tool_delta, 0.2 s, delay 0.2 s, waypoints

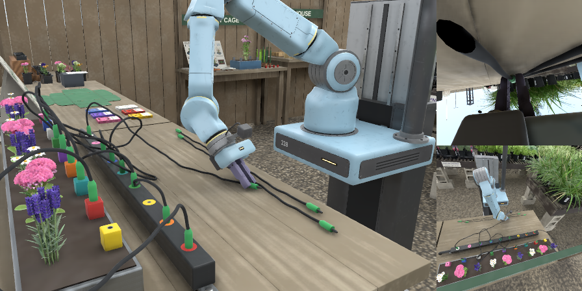R 63 337 791, 55 72 -43, 61 1 79, 10. Base. Camera 352, 0 30 95, 100 0 0

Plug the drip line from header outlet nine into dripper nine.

R460495427494516492490 B500500500
